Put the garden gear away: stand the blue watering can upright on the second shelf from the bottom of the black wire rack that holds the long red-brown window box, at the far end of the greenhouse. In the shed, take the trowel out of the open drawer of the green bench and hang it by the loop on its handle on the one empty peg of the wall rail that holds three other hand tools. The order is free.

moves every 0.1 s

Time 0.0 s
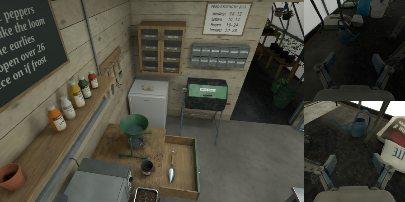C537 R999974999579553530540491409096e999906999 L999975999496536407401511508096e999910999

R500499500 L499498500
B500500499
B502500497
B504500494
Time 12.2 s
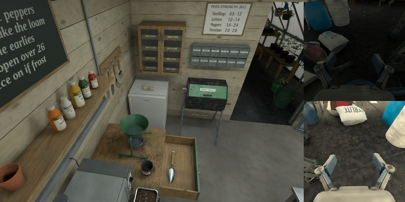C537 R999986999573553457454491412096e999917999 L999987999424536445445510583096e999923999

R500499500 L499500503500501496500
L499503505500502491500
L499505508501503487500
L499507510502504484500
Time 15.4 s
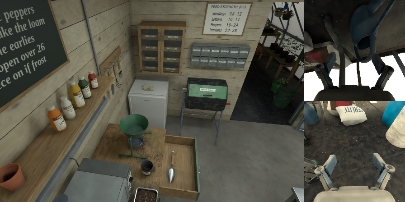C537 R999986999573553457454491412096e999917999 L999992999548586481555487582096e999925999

L505503505513503487500
L505503504513503488500
L505503504514503488500
L505501503514503488500
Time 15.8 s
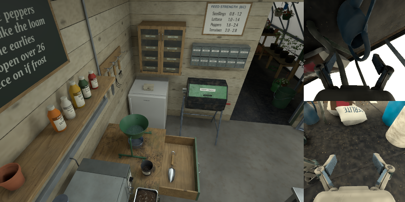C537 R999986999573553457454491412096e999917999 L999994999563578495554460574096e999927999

L504500503514502488500
L504500503514502488500
L503500502515502489500
L502499502515502489489
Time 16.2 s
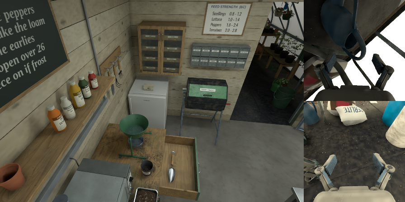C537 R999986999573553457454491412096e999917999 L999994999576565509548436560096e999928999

L501497500514503488500
L501495498513503488479
L500494496513503488500
L499493495513503488483
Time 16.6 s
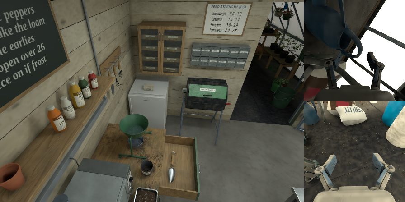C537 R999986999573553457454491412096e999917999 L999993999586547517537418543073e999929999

L498493495513503487500
L498493494513503488489
L498493495511503490500
L499494496508502492500
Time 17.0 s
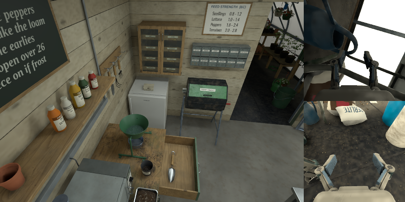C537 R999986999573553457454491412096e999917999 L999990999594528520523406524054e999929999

L500497498504501496500
hold
L500499501500500500500
hold
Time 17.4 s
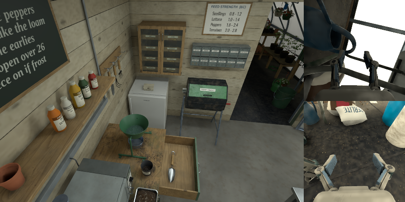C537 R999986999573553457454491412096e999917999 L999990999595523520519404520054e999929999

hold
L508500501
L517502503500501500500
L523504504
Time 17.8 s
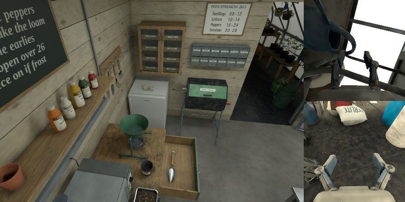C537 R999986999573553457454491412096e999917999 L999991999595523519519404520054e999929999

L526505504500501501500
L528505504500501501500
L527505505
L524505504500501500500
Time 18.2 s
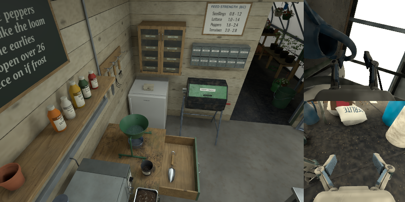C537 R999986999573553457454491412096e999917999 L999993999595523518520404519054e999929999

L521504503
L513502502
hold
hold
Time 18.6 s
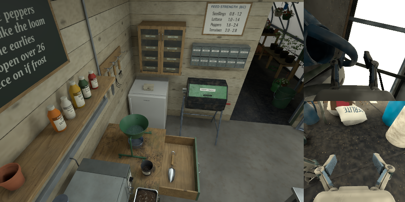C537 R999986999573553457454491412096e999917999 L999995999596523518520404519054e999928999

L500498501500500500460
L500498501500500500460
L500498500500500500460
L500499500500500500460
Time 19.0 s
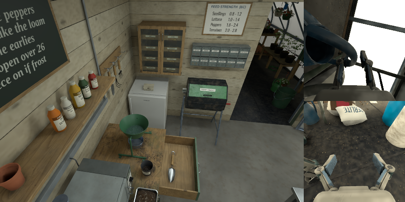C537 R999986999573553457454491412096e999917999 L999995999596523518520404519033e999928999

L500499500500500500476
hold
hold
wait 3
L500498500
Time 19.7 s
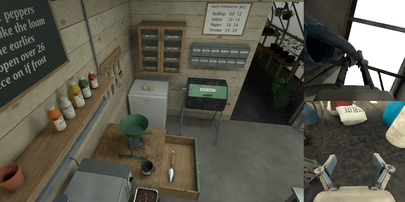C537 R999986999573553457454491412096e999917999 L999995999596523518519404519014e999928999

L500497500500500501500
hold
L500498501
hold
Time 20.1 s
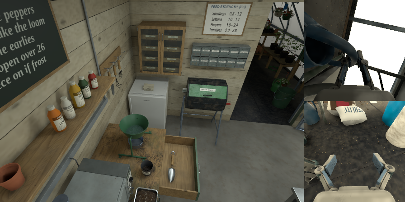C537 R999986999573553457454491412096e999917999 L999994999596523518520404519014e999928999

hold
L500492501
L500483500
L500475500
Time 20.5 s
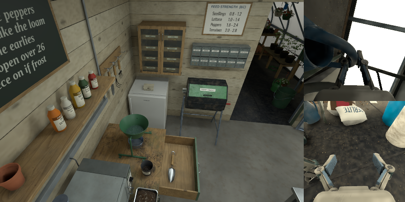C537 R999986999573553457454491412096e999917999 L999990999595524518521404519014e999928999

L500470500
L500472501
L500478501
L500487501
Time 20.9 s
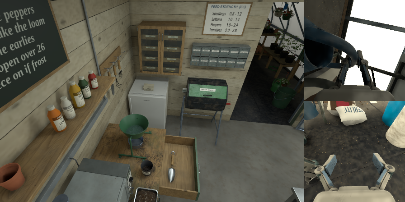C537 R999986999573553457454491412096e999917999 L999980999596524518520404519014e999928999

hold
hold
L506491509
L512483520499499499500
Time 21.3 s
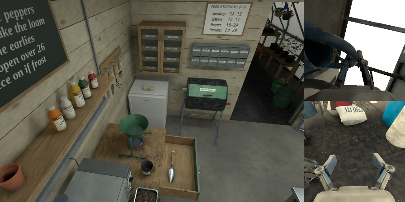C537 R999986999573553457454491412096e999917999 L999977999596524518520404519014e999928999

L518477531499498498500
L522472537499497497500
L523469540499496497500
L523469540500496497500
